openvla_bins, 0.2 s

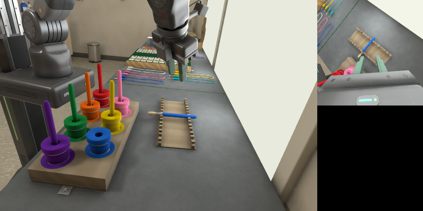R 52 -91 551, 15 60 78, 66 53 -54, 34. Camera 382, 7 -89 -46

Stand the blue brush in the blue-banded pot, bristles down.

148 117 155 98 147 166 78
